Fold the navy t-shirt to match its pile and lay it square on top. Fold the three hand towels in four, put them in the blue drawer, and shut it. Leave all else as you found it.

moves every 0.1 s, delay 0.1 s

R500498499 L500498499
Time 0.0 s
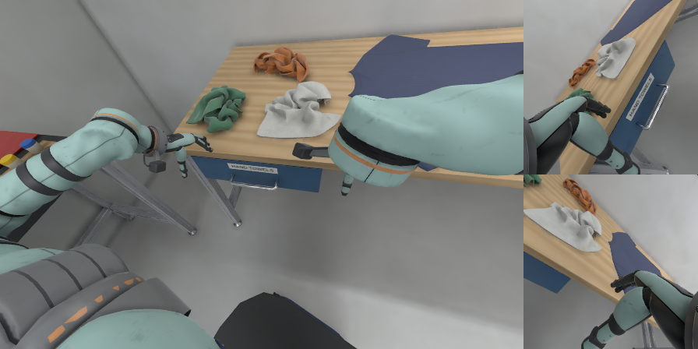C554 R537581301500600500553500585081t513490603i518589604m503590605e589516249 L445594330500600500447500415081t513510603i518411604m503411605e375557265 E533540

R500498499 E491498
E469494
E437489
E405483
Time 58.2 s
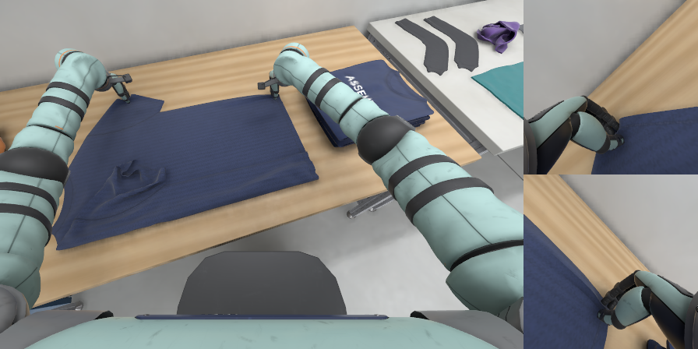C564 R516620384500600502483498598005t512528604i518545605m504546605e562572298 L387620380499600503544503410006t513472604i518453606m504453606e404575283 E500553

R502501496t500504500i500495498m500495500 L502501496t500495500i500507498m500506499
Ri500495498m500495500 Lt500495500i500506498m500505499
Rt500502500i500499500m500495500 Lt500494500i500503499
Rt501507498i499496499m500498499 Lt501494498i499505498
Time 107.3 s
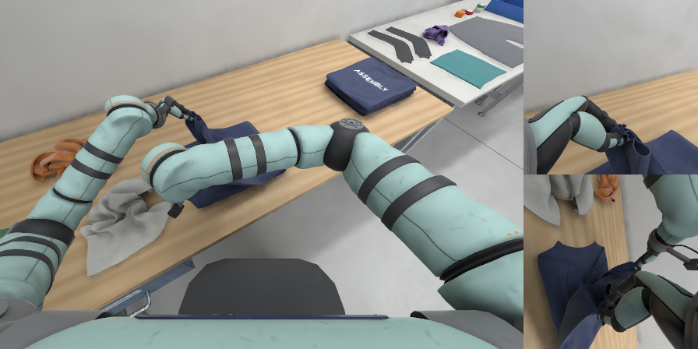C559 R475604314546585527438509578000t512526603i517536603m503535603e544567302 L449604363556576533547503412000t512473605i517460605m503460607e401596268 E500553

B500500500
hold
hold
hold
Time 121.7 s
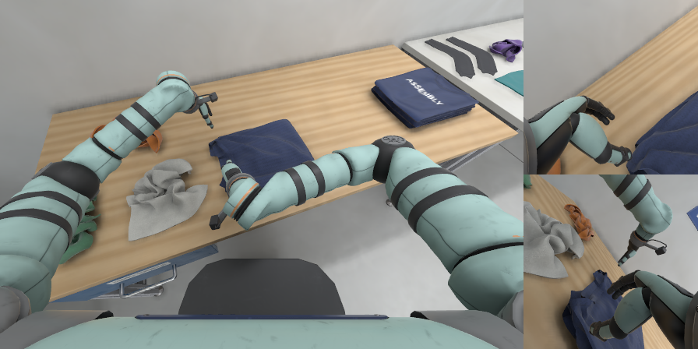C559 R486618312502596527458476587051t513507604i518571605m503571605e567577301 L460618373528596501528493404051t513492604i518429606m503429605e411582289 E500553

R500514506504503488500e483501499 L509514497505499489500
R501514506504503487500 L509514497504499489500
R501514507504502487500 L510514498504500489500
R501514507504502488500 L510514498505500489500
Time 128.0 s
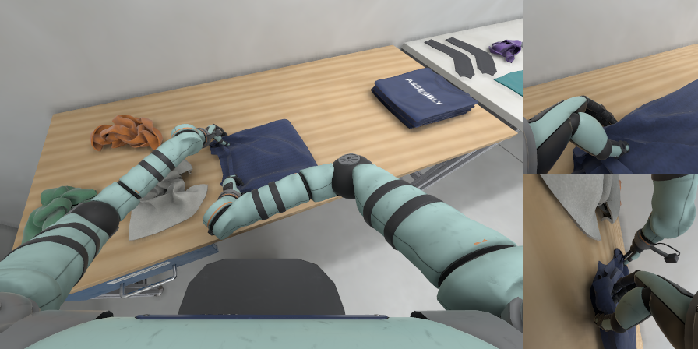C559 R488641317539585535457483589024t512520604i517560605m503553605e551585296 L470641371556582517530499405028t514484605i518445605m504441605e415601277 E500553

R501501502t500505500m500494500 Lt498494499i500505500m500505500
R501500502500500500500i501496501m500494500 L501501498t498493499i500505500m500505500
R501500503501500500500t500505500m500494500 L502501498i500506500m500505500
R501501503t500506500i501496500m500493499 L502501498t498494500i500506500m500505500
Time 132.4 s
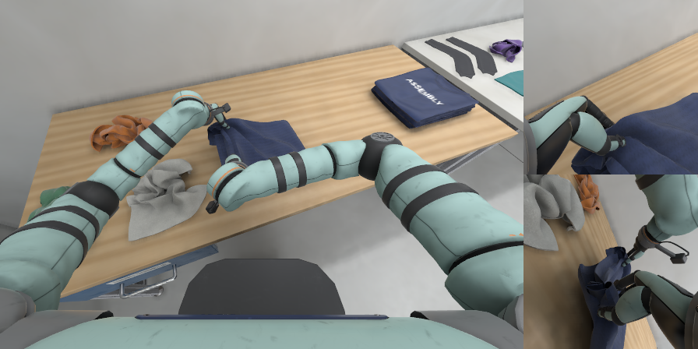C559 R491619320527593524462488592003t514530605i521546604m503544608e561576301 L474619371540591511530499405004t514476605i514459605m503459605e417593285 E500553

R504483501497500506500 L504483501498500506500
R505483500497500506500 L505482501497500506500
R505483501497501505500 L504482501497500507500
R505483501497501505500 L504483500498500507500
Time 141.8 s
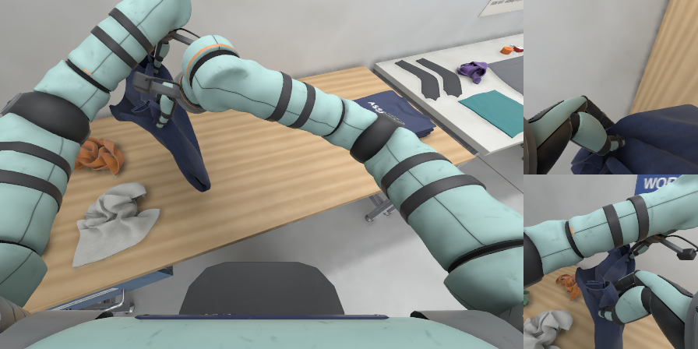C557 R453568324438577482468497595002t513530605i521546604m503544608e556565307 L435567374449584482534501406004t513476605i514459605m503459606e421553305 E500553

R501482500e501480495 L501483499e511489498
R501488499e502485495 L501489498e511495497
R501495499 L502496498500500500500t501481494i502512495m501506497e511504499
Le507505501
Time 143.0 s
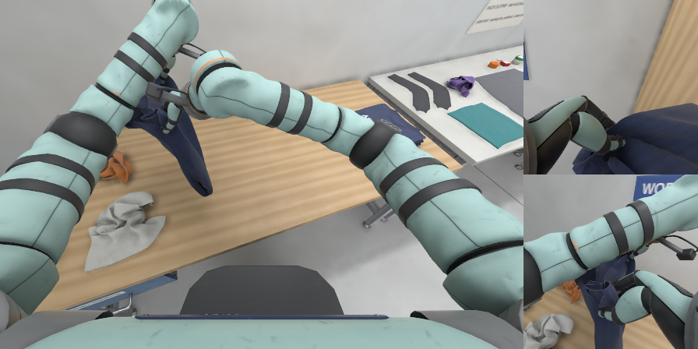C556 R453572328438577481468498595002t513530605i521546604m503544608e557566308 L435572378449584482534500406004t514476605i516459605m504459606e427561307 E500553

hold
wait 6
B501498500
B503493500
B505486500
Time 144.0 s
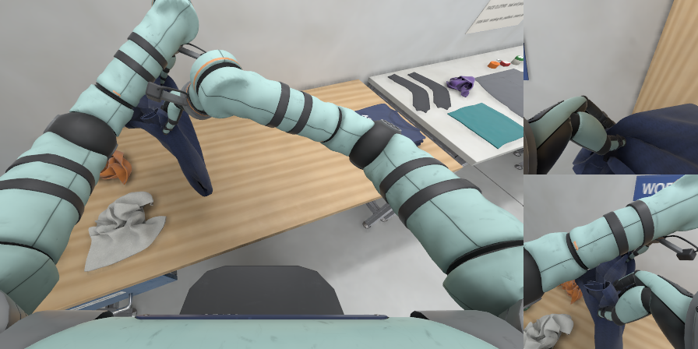C556 R453572328439577481468498595002t513530605i521546604m503544608e557566308 L435572378449584482534500406004t514476605i516459605m504459606e427561307 E500553

B508479500
B510473500
B512467500
B515461500
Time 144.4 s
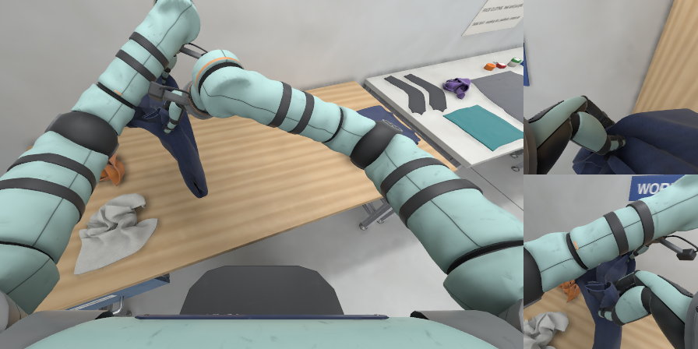C556 R454572328439577481468498595002t513530605i521546604m503544608e559566308 L436572378449584482534500406004t514476605i516459605m504459606e428561307 E500553

B517455500
B518450499
B520446499
B522443500
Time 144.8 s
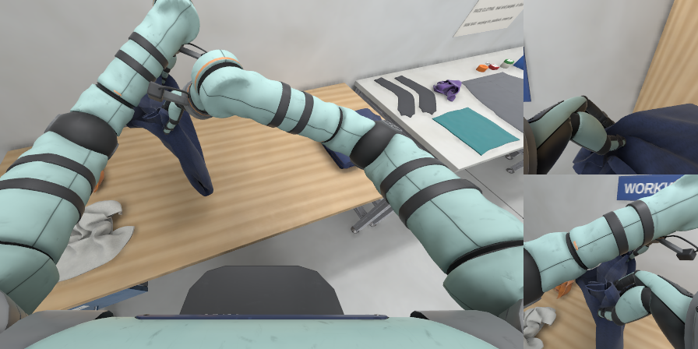C556 R453572328439577481468498595002t513530605i521546604m503544608e558566308 L435572378449584482534500406004t514476605i516459605m504459606e428561307 E500553

B523440500
B523437500
B524435500
B525435499
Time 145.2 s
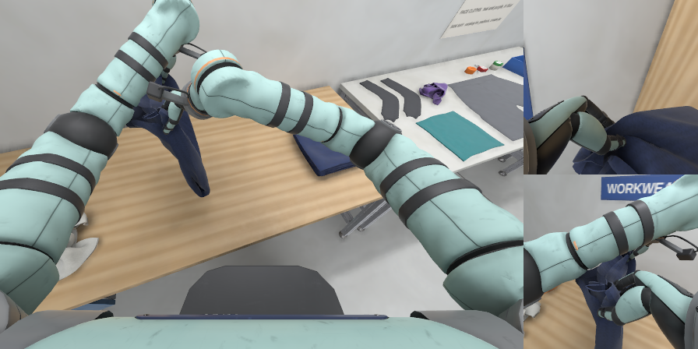C556 R453572328438577481468498595002t513530605i521546604m503544608e558566308 L435572378449584482534500406004t514476605i516459605m504459606e427561307 E500553

B525434499
B525434500
B525434500
B524436499
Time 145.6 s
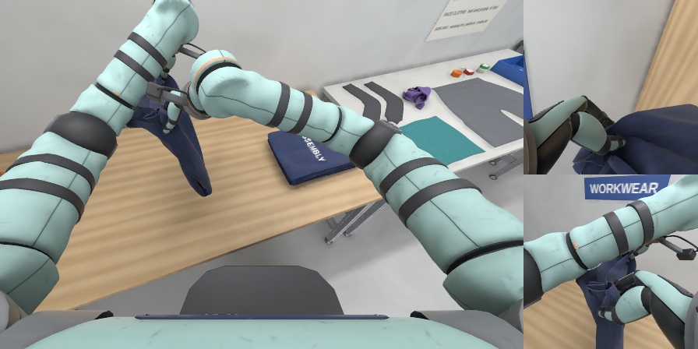C556 R453572328438577481468498595002t513530605i521546604m503544608e557566308 L435572378449584482534500406004t514476605i516459605m504459606e427561307 E500553

B523439499
B522442500
B521445500
B519449500
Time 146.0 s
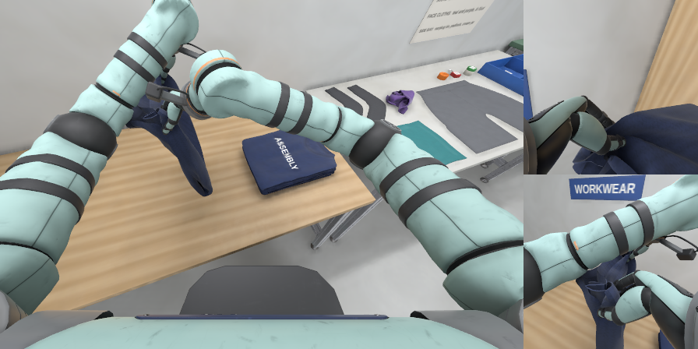C556 R453571328438576481468498595002t513530605i521546604m503544608e556566307 L435571378449584482534500406004t514476605i516459605m504459606e426561306 E500553

B517454500
B515459500
B513465500
B511471500
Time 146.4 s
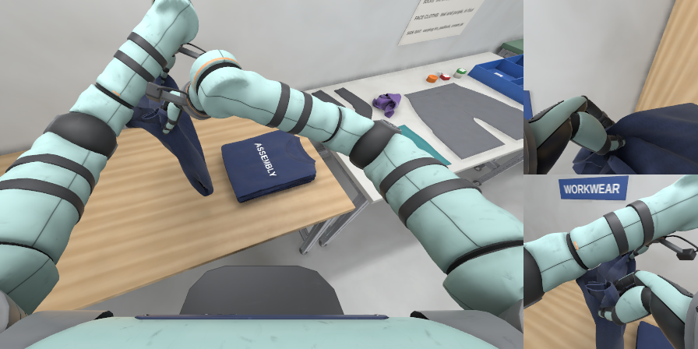C556 R453571327438576481468498595002t513530605i521546604m503544608e556566307 L435571378448584482534500406004t514476605i516459605m504459606e426561306 E500553

B509477500
B506483500
B504490500
hold
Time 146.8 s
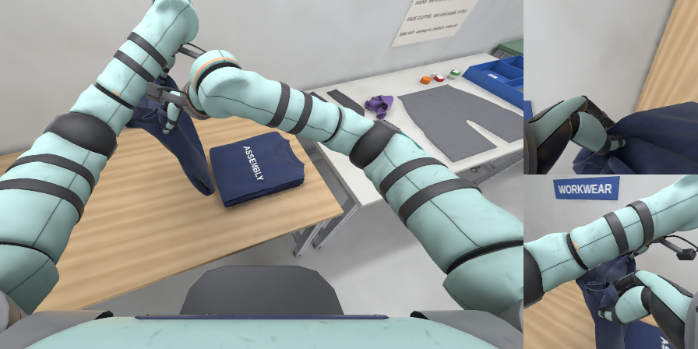C556 R453571327438576481468498595002t513530605i521546604m503544608e556566307 L435571378448584482534500406004t514476605i516459605m504459606e425561306 E500553

hold
hold
hold
hold
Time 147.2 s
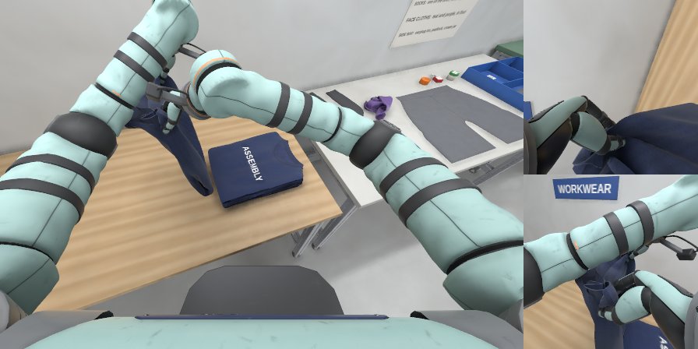C556 R453572328439577481468498595002t513530605i521546604m503544608e557566308 L435571378449584482534500406004t514476605i516459605m504459606e427561307 E500553

hold
hold
hold
hold
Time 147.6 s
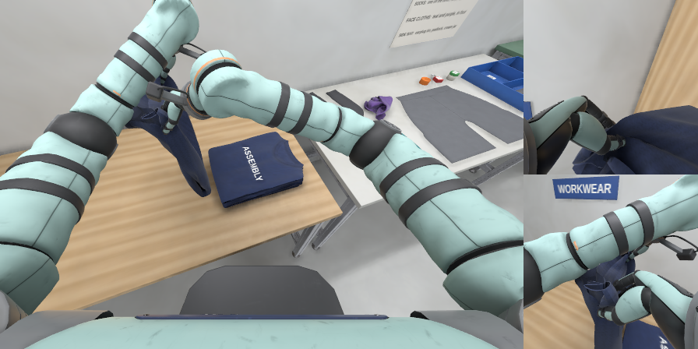C556 R453572328438576481468498595002t513530605i521546604m503544608e557566308 L435571378449584482534500406004t514476605i516459605m504459606e426561307 E500553

B501497500
B503486500
B506472500
B509462500
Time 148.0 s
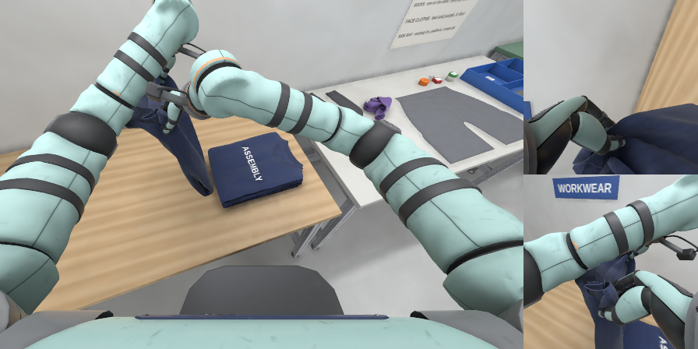C556 R454572328439577481468498595002t513530605i521546604m503544608e560566308 L435572378449584482534500406004t514476605i516459605m504459606e429561307 E500553

B509461500
B506470500
B503485500
hold
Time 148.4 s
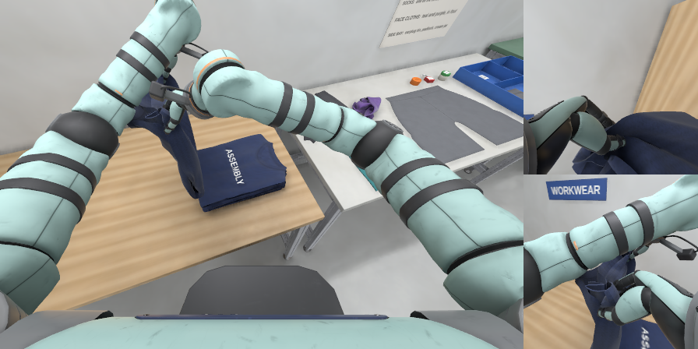C556 R453571328437576481468498595002t513530605i521546604m503544608e553566307 L435571378448583481534500406004t514476605i516459605m504459606e423561306 E500553

hold
hold
hold
hold
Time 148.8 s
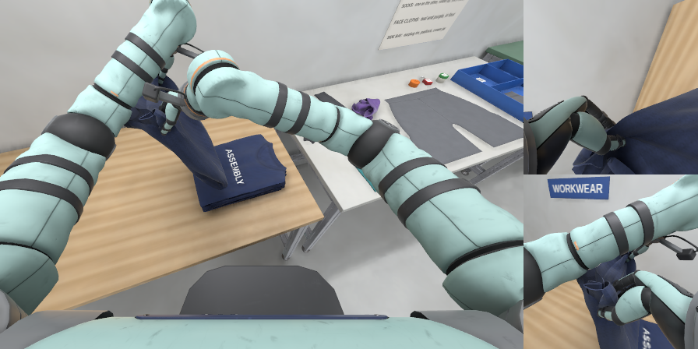C556 R453572328439577481468498595002t513530605i521546604m503544608e559566308 L435572378449584482534500406004t514476605i516459605m504459606e429561307 E500553

hold
hold
hold
hold
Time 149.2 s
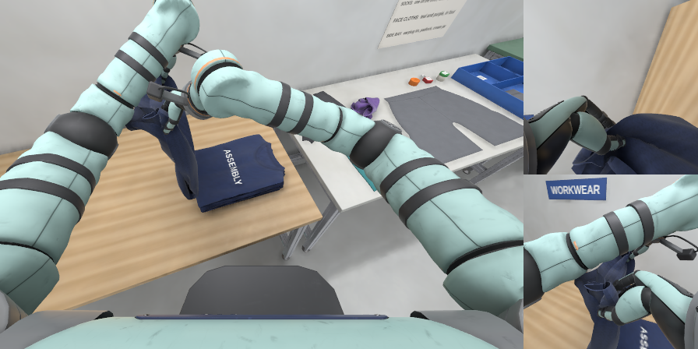C556 R453571328438576481468498595002t513530605i521546604m503544608e555566307 L435571378448584482534500406004t514476605i516459605m504459606e425561306 E500553

hold
hold
R504499500499500502500 L504499499500500502500
R504501499499500503500 L503500498499500503500
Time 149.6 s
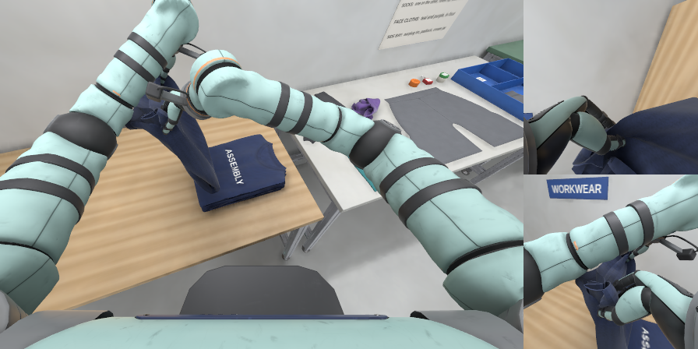C556 R453572328439577481468498595002t513530605i521546604m503544608e558566308 L435572378449584482534500406004t514476605i516459605m504459606e427561307 E500553

R502503498499500505500 L501502498499500504500
R501504498498500506500 L501504498498500504500
R501505499498500507500 L501505498498500505500
R502506499498499507500 L501505498498499506500
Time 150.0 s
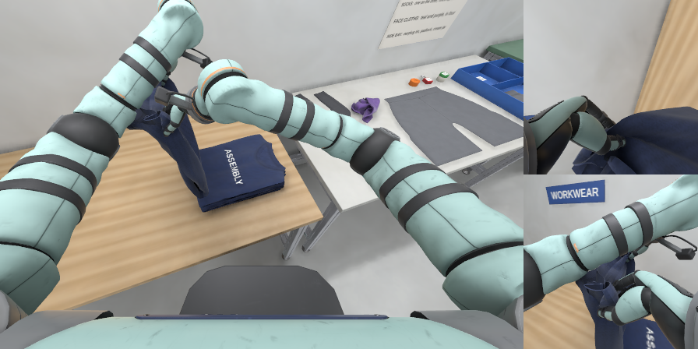C556 R453573328433572480468498595002t513530605i521546604m503544608e559570307 L435573378444581480534500406004t514476605i516459605m504459606e428561307 E500553

R503507499497499507500 L502506498498499505500
R503507499497500507500 L502506498498500505500
R502507498498500507500 L502506498498500506500
R501508498498500506500 L501507498499500505500
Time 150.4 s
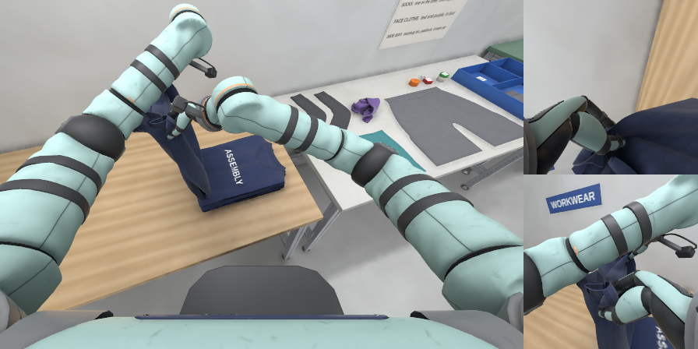C556 R453577328426563477468498595002t513530605i521546604m503544608e561578304 L434576378438575477535500406004t514476605i516460605m504459606e429563307 E500553

R502509499498500505500 L501508498499500504500
R502510499499500504500 L502510498499500503500
R502511499499500503500 L503511498499500503500
R503511499499499503500t503533483 L503510499
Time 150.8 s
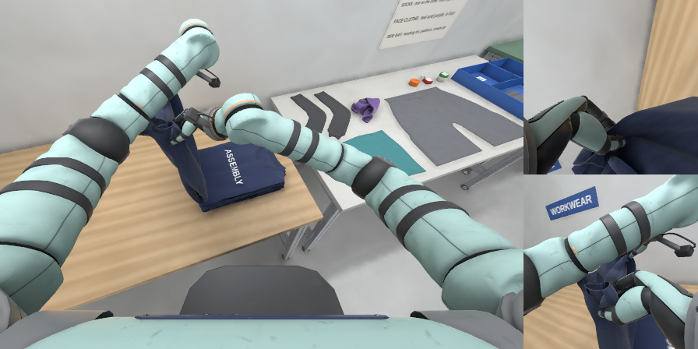C556 R454581328422557475468498595002t513530605i521546604m503544608e563584301 L435581378433570475535500406004t514476605i516460605m504459606e431564307 E500553

R503511499 L503510499499500502500
R503510500499500502500 L503509499
R502507500 L502507498500500501500
R502505499 L502505498500500501500
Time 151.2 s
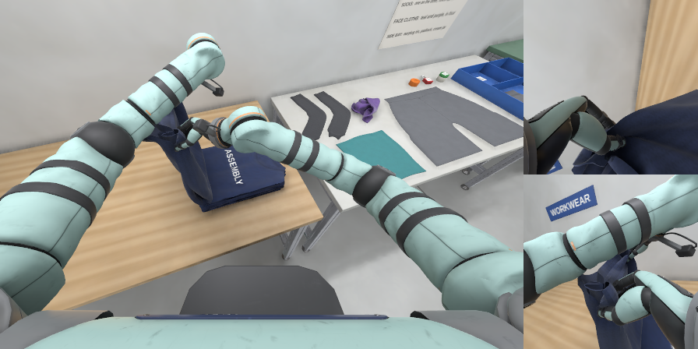C556 R454586328420554474468498595002t513530605i521546604m503544608e565589298 L435586378431568474535500406004t514476605i516460605m504459606e432566307 E500553

R501502498
L501499498
hold
hold
hold
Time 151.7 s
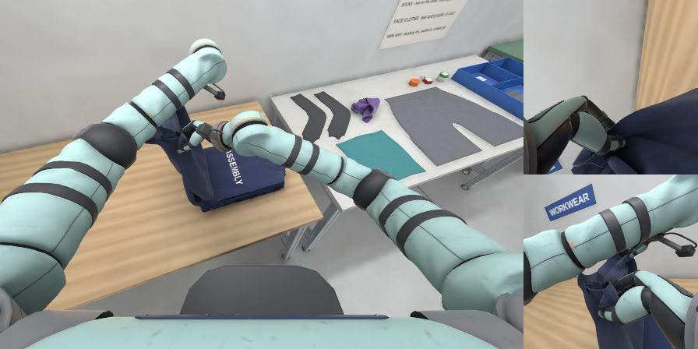C556 R455588328420553474468498595002t513530605i521546604m503544608e565590298 L436588378431567474535500406004t514476605i516460605m504459606e433567307 E500553

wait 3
R501502499 L501502498
R501506499 L501506498
R501508499 L501508499
R501508499 L500508499
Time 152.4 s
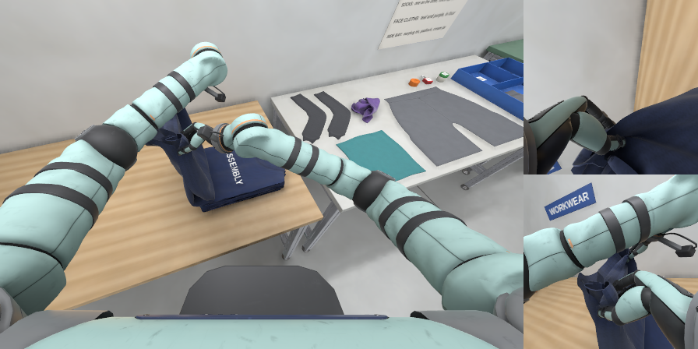C556 R455590328420553474468498595002t513530605i521546604m503544608e565591297 L436590378431567474535500406004t514476605i516460605m504459606e433568307 E500553

R501508498 L500507498
R500508498 L501506498
L501503498
hold
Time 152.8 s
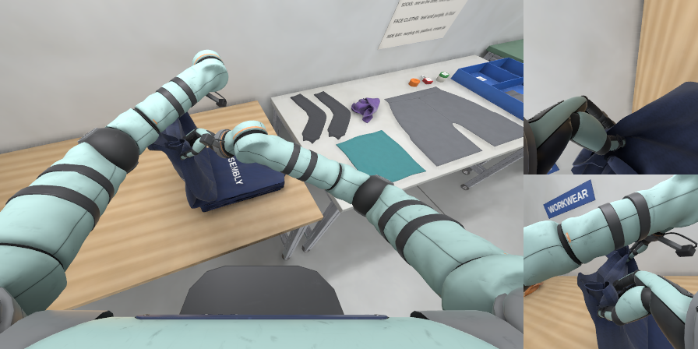C556 R454594328420553474468498595002t513530605i521546604m503544608e565593296 L436594378431567474535500406004t514476605i516460605m504459606e433569306 E500553

hold
hold
hold
hold
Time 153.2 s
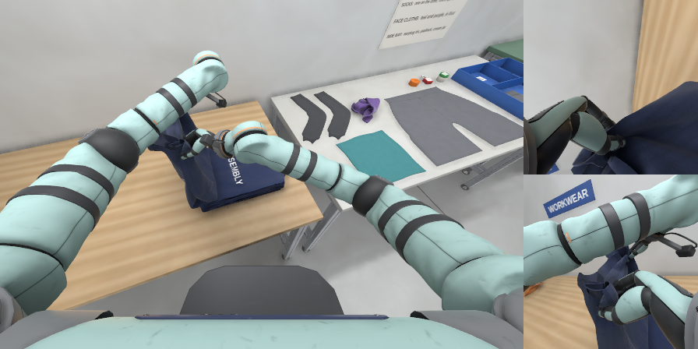C556 R454594328420553474468498595002t513530605i521546604m503544608e565593296 L436594378431567474535500406004t514476605i516460605m504459606e433569306 E500553

B501497500
B505487500
R503499499 B510473500
B514461499
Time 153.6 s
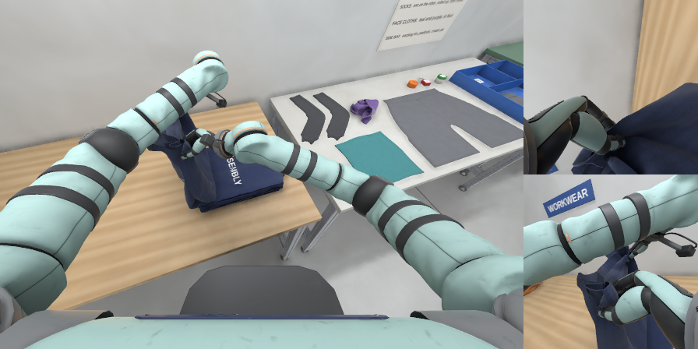C555 R455594329420554474468498595002t513530605i521546604m503544608e567593296 L437594379431568474535500406004t514476605i516460605m504459606e435569307 E500553

B517455499
L507498500 B516457499
B512467500
B507482500
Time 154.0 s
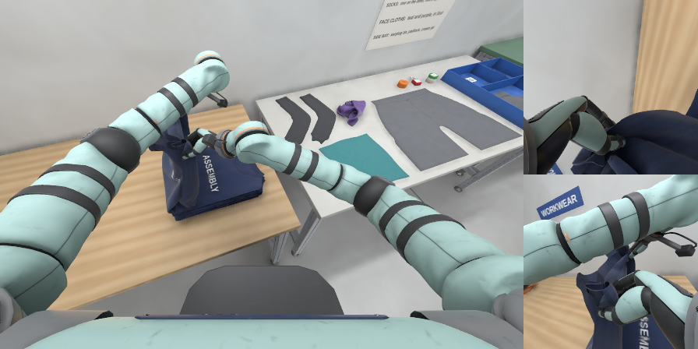C556 R454594328419552473468498595002t513530605i521546604m503544608e561593294 L435594378430567474535500406004t514476605i516460605m504459606e429569304 E500553

hold
hold
hold
hold
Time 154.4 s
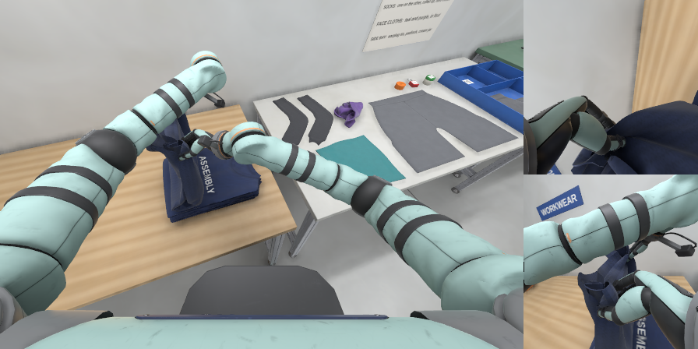C556 R454594328420554474468498595002t513530605i521546604m503544608e566593296 L435594378431568474535500406004t514476605i516460605m504459606e433570306 E500553

hold
hold
hold
hold
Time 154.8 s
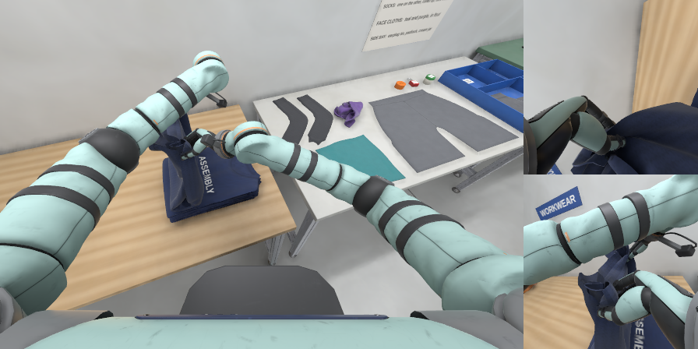C556 R454594328419553474468498595002t513530605i521546604m503544608e564593295 L436594378431567474535500406004t514476605i516460605m504459606e432569306 E500553

hold
hold
hold
R502501500e499504499 L503501499
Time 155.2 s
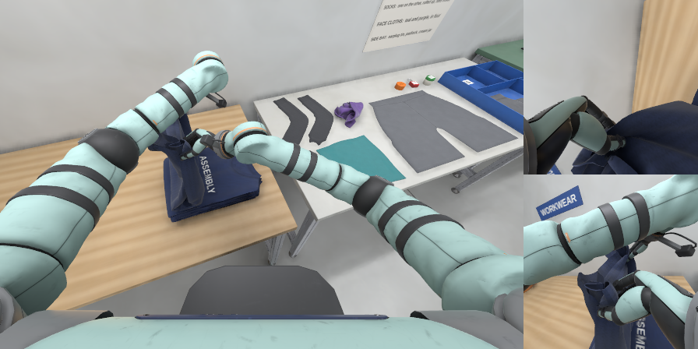C556 R455594328420554474468498595002t513530605i521546604m503544608e566593296 L436594378431567474535500406004t514476605i516460605m504459606e433569306 E500553

R502508500e497515497 L502508499e501510502
R501517499e496526497 L501517499e499519503
R500523499e496532497 L500523499e499526503
R500524499e496533497 L499524499e499527503
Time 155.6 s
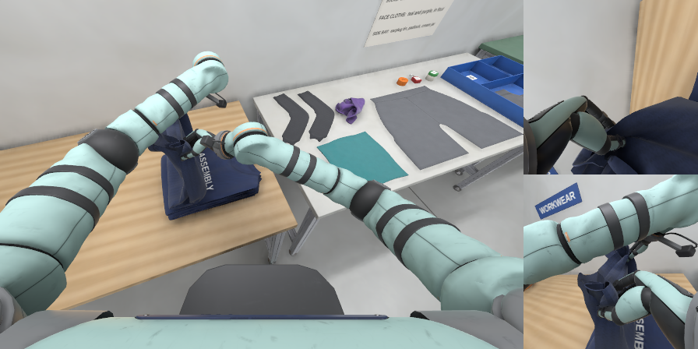C556 R455595327420553474468498595002t513530605i521546604m503544608e564594293 L436595377431567474535500406004t514476605i516460605m504459606e432569305 E500553

R500520499e496529498 L500521499500500500500e498525504
R501518499e496528500 L501519498e498524504
R501518498e496528500 L501517497e499525504
R501515498e496527500 L501514498e499525504
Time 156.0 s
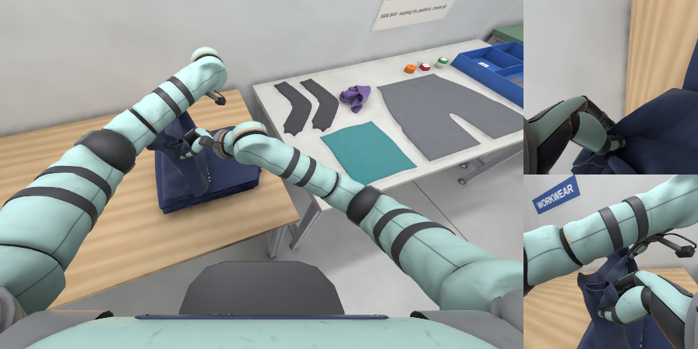C558 R455596323420553474468498595002t513530605i521546604m503544608e563598288 L436596373431567474535500406004t514476605i516460605m504459606e431571302 E500553

R500508498e495524503 L501507498e499522505
Re496513502 L501500498
L500497498t501481494
hold
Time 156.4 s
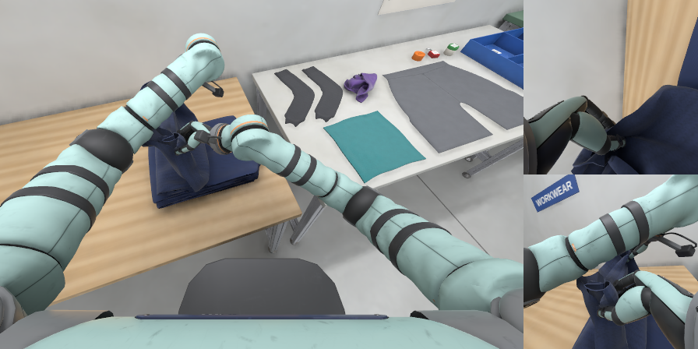C560 R455591320420553474468498595002t513530605i521546604m503544608e561601285 L436591370431568474535500406004t514476605i516460605m504459606e430573300 E500553

hold
hold
hold
hold
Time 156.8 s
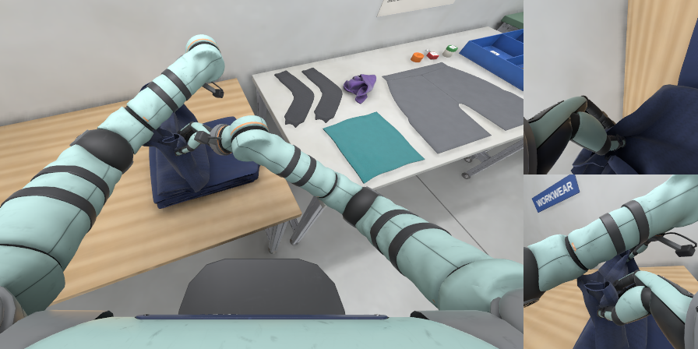C559 R454592320420553474468498595002t513530605i521546604m503544608e561601285 L436592370431567474535500406004t514476605i516460605m504459606e430573301 E500553

Lt501482494
R501498498 L501498498
hold
hold
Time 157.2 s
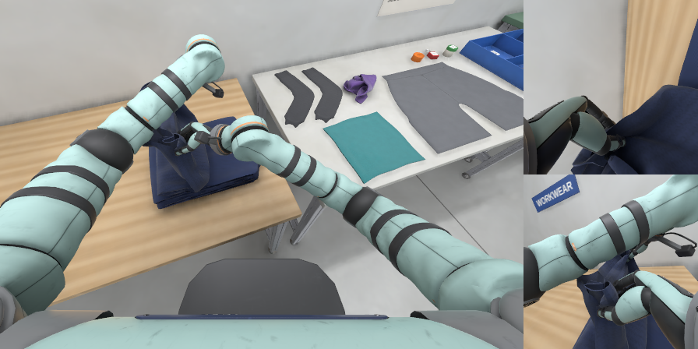C559 R455592320420553474468498595002t513530605i521546604m503544608e561601285 L436592370431567474535500406004t514476605i516460605m504459606e430573301 E500553

hold
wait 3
R501504498 L501503498
R501509498e505500501 L501508497
R501510498e507497503 L501510497
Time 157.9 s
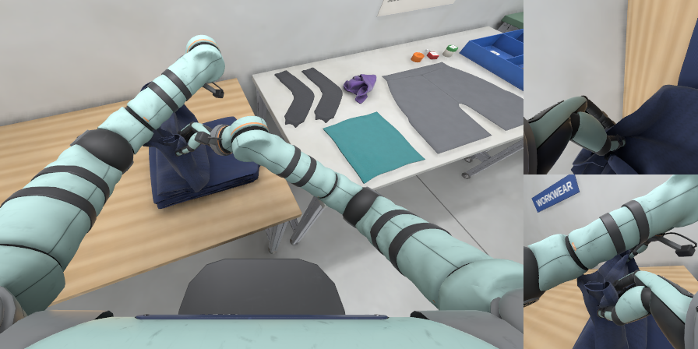C559 R455593320420553474468498595002t513530605i521546604m503544608e561601285 L436593370431567474535500406004t514476605i516460605m504459606e430573301 E500553

R501508498e506497502 L501509498
R501504498e504499501 L501504498
hold
hold
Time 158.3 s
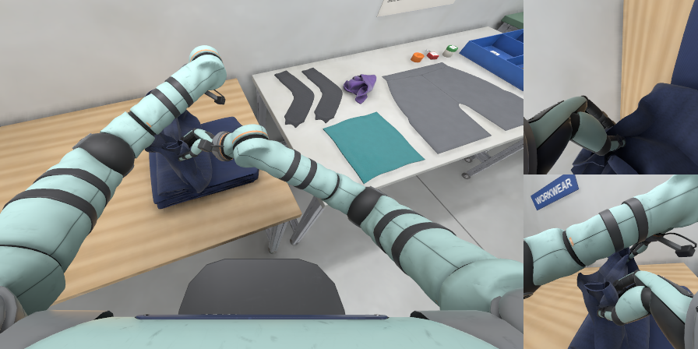C559 R455597319420553474468498595002t513530605i521546604m503544608e563601285 L436597370431567474535500406004t514476605i516460605m504459606e430575300 E500553

hold
hold
B502496500
B506484500
R503499500 B511470500
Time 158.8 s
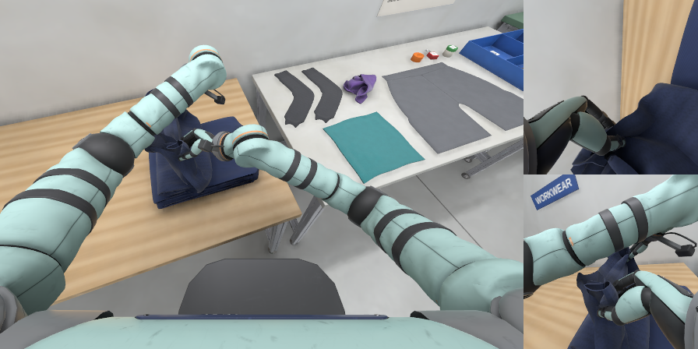C559 R455597320420554474468498595002t513530605i521546604m503544608e564601286 L436597370431568474535500406004t514476605i516460605m504459606e431575301 E500553

B515460500
B517455500
B516456500
B513465500
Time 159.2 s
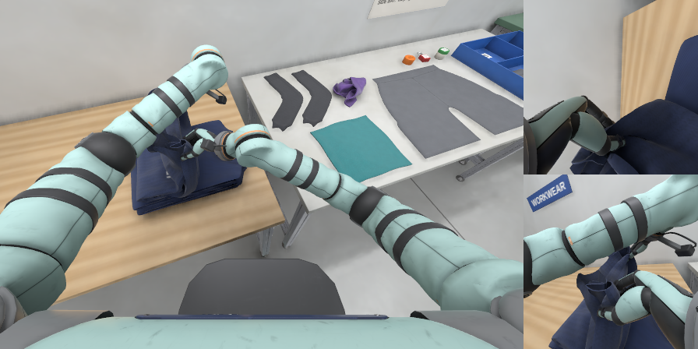C559 R456597320419553474468498595002t513530605i521546604m503544608e564601285 L437597370431567474535500406004t514476605i516460605m504459606e431574301 E500553

B508480500
L492499495
hold
hold
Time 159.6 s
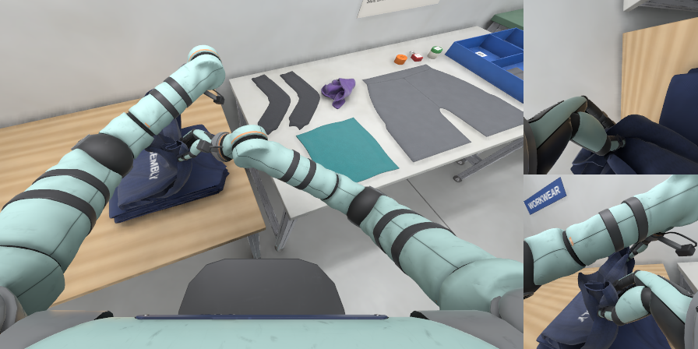C560 R453597319419553473468498595002t513530605i521546604m503544608e560600284 L435597369430567474535500406004t514476605i516460605m504459606e427575299 E500553

hold
hold
hold
hold
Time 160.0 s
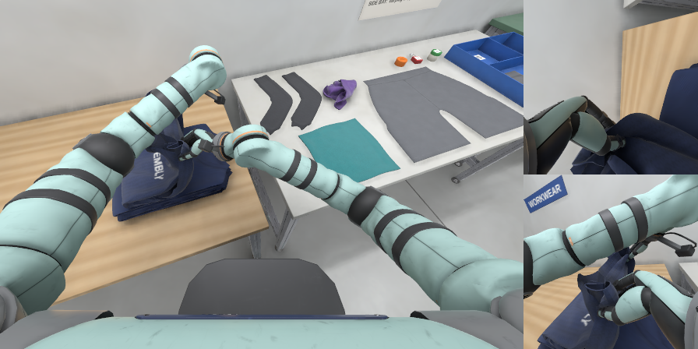C559 R455597320420553474468498595002t513530605i521546604m503544608e564601285 L436597370431567474535500406004t514476605i516460605m504459606e430575300 E500553

hold
hold
hold
hold
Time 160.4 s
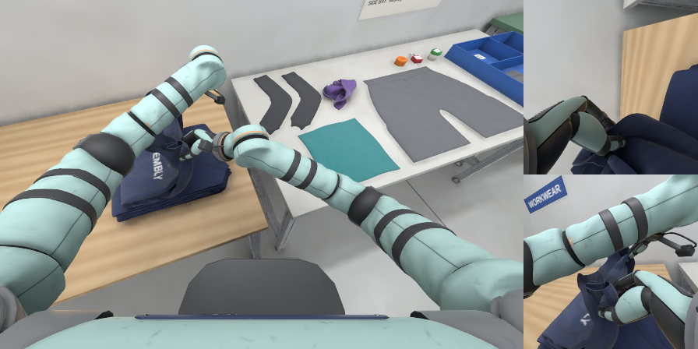C559 R455597319420553474468498595002t513530605i521546604m503544608e564601285 L436597369431567474535500406004t514476605i516460605m504459606e430575300 E500553

hold
hold
hold
hold
R501502499e498505499 L501501498
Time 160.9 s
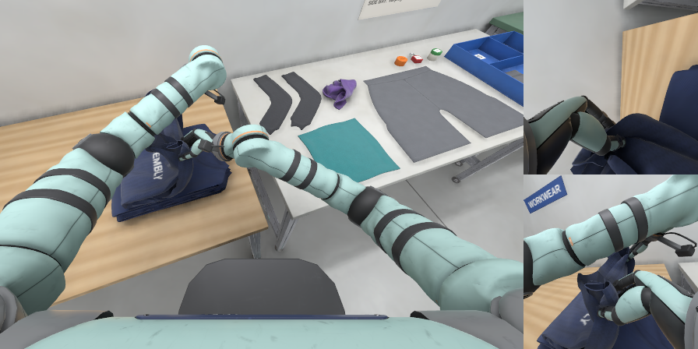C559 R455597319420553474468498595002t513530605i521546604m503544608e563601285 L436597369431567474535500406004t514476605i516460605m504459606e430575300 E500553

R501509500e495517496 L501510499e500511503
R501517500e493528495 L501518500e500522504
R500520500499500500500e493533496 L500520500499500500500e499527505
R500517499e492531497 L500517499e499528505
